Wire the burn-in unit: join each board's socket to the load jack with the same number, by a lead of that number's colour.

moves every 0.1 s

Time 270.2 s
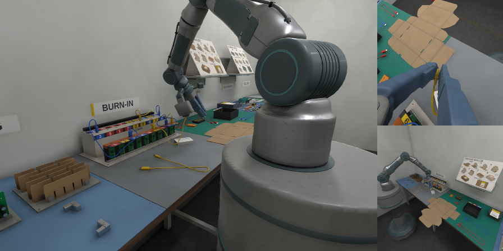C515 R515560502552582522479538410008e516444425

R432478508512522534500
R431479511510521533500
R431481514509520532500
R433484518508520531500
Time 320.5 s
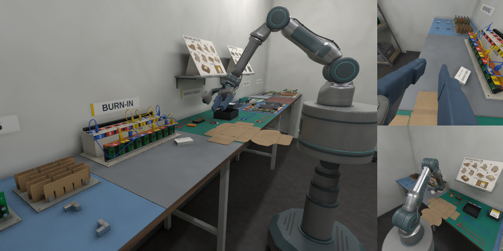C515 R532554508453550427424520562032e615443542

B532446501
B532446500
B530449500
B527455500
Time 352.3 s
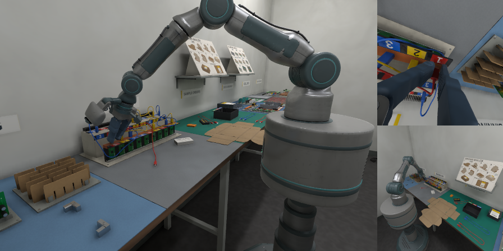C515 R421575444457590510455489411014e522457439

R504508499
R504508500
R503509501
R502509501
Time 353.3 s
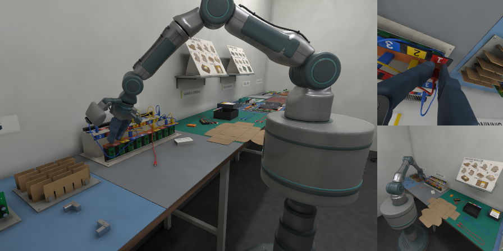C515 R421575444457590510455488411014e522457440

R502506500
R502503500
R502502500
hold
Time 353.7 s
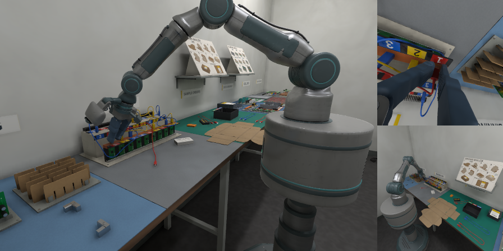C515 R421575444458590510455488411014e523457440

hold
R502498500
R502494500
R502491500502500499500
R503490501504500498500
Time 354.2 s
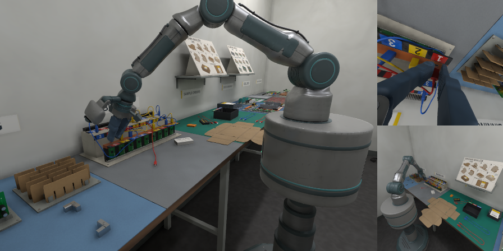C515 R421573444459590511455491411014e523456439

R502492500505500497500
R501495501504500497500
R501497501503501499500
R502498501
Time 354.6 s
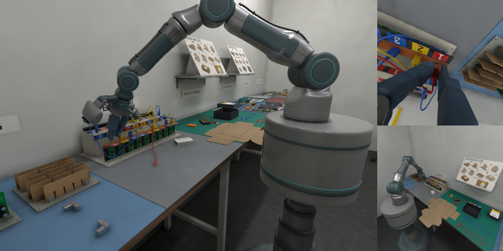C515 R421572444462591516454497411014e523456438

R502498500500500500500
hold
hold
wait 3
R502499501
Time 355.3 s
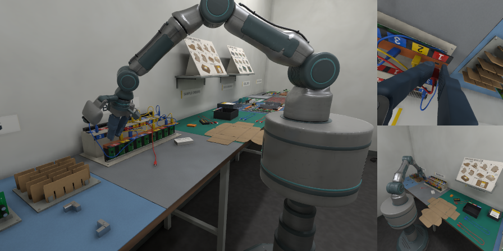C515 R421572444462591516455496411014e523456438

R502502501
R502504501
R501505501
R501503500
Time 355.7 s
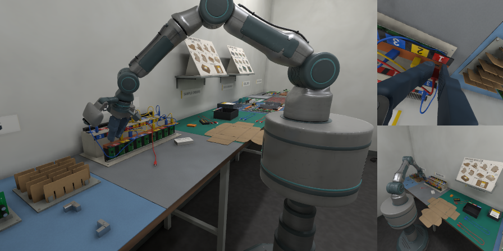C515 R421574445462591516455497411014e522457438

R501501500
R502500500
R502501500
R501501500
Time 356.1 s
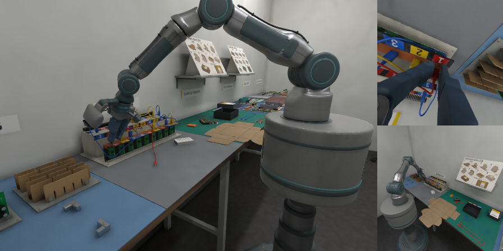C515 R422575445462591516455496411014e522458438

R499500498
R500500498
R502500500
R504500503
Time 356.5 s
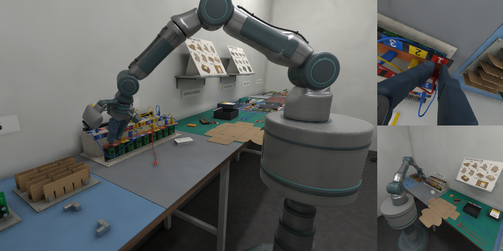C515 R421575444462591516455497411015e522459437

R505500505
R504499503
R501499500
R500499500
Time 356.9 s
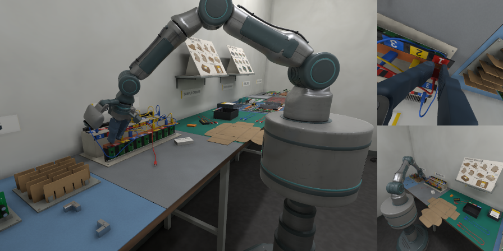C515 R421575445462591516455496411014e522458438

R499500501
R500500501
R503500499
R505500498
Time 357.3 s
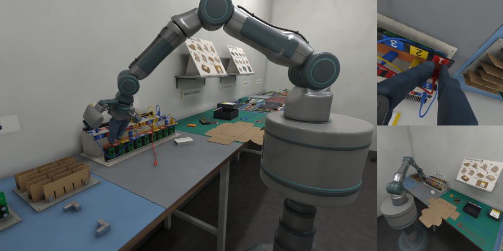C515 R421575445462591516455496411014e522458438

R504500499
R502501500
R501503501
R501505501
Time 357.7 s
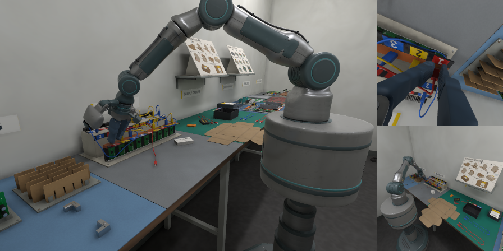C515 R422575445462591516455497411014e522458438

hold
hold
R500504501
R499504501
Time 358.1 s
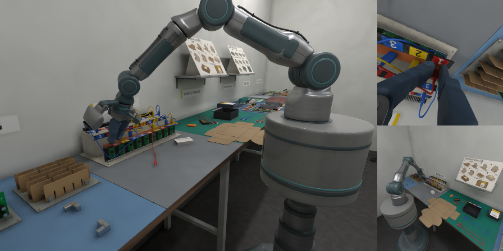C515 R422576445462591516455497411014e522459438

R499505501
R500505500
R502506499
R503506500
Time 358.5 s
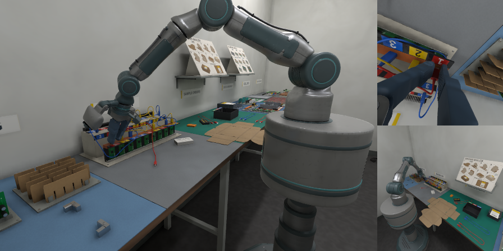C515 R421576445461591517454497411014e522459437

hold
R503507501
R502507501
R501508501
hold
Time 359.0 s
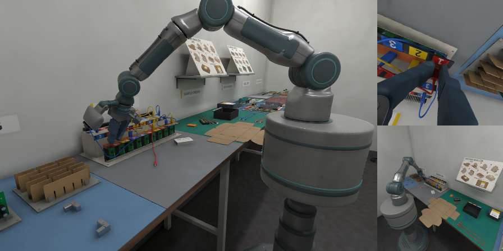C515 R421576445461591516454497411014e521459437

hold
R502508501
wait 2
R502509500
R502511500
R502513500
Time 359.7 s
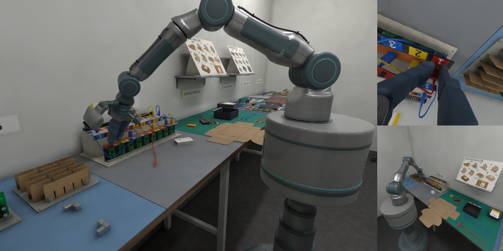C515 R421576445461590517454497411014e521460437

R502515501
R502515501498499496500
R504512501496500493500
R505512500495500490500
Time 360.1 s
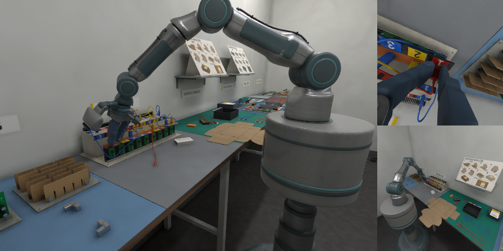C515 R421577445464592515455496411014e520461438

R505513500494500489500
R505513500495500490500
hold
R504513500
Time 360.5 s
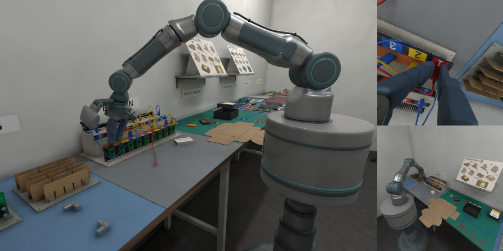C515 R422577444474596510454497411014e519465439

hold
hold
R503507500
R503501500498500498511
R502500500
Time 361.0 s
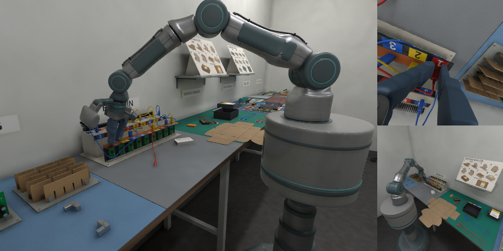C515 R422577444475596510454497411014e519464440

R502500500499500499500
hold
R503498501
R503497501
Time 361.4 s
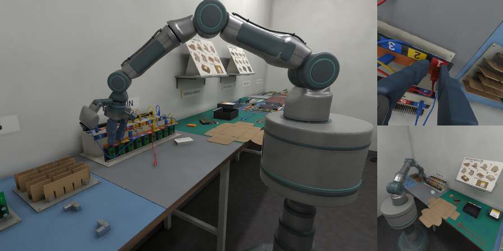C515 R422577444475597509454497411025e519464440

R502496501
R502496501
hold
hold
R502496500
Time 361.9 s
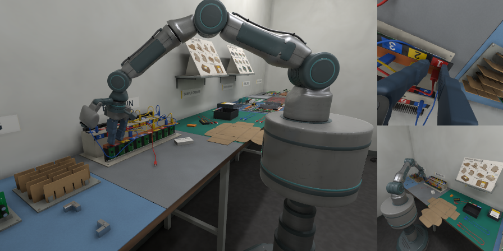C515 R422577444476597509454496411025e519464440

R503494500
R506490498
R509485496501499500500
R514478494503496499500
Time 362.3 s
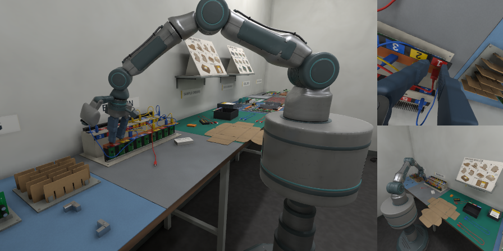C515 R424574443476597509455497411025e521461439

R519475492505492497500
R526474492509484494500
R532474492513476490497
R538476491517469486500
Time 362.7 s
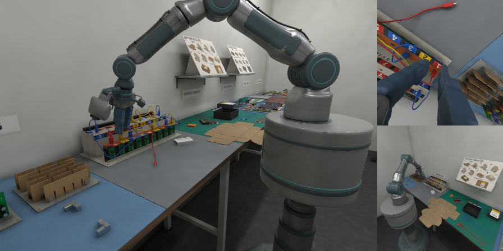C515 R434564440480597516476511404025e527450435

R540479492520464484500
R539484494522462481500
R536490497523462479500
R530498499523463478500
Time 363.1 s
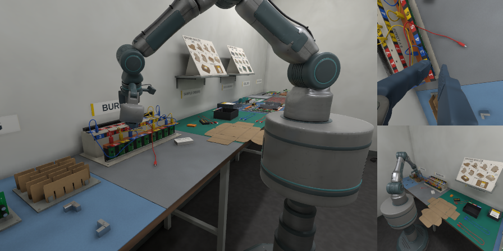C515 R449557437490592538534539414022e533443427

R526505502523464476500
R522511503524465474500
R519513504524466473500
R518514504524468473500
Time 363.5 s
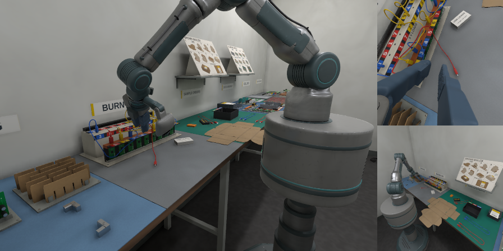C515 R458561439494577563583539461022e531448418

R517515505523470473500
R516517504521474474500
R513520504519478477500
R509525505514485482500
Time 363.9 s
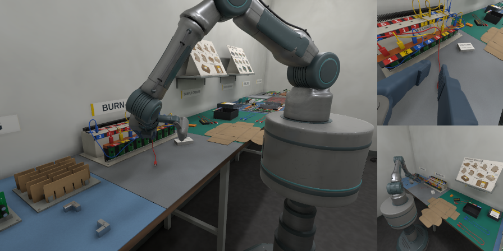C515 R464569440490557581599508506022e527459409

R506529505510491487500
R504532505505496492500
R503533505503499496500
R502529505501501498500
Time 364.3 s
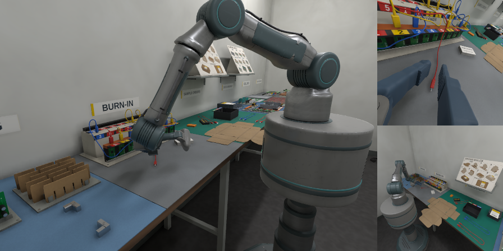C515 R466583442491550586599493514022e522472406

R501523504500501499500
R501515503
R502509502500500500500
R502503500
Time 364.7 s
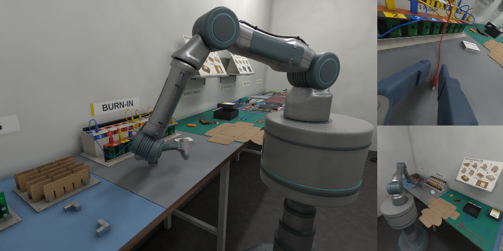C515 R466591444492550587599492513022e519479406

R501500500
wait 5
R501498500
hold
hold
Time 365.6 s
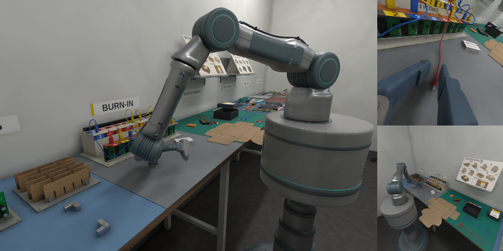C515 R465591444492550587599492513022e519479406

hold
R504500499500501500500
R506500499500502499500
R505500499
hold
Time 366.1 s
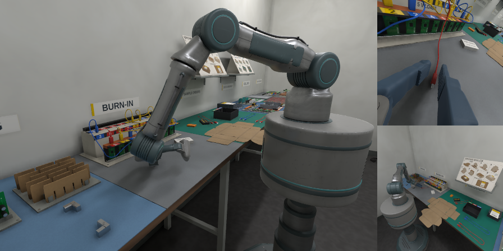C515 R467591443494550587599491512022e519480406

R502499500
hold
hold
R502501500
R502503500499500501500
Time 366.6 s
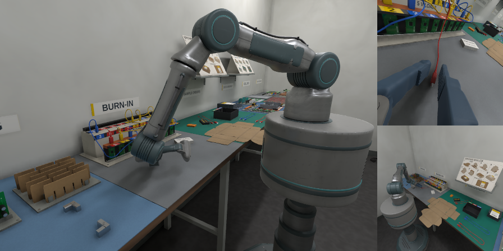C515 R467592443494550587599491512022e519480406

R502504500
R501504501
R501505501
R501504500
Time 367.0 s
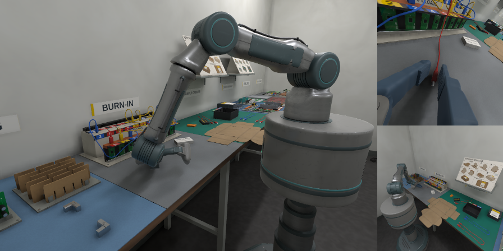C515 R467595443494550586599491512022e519482406

R501504500
R502504500
R501499500
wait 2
R502499501
hold
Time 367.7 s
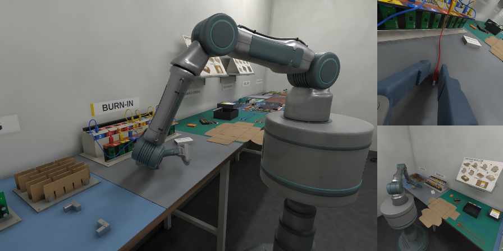C515 R467595443494550586599492512022e519483406

hold
hold
R501499501
R500499500500500500478
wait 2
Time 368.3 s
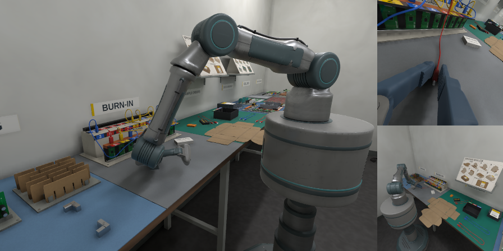C515 R467595443494550586599491512010e519483406

hold
hold
hold
hold
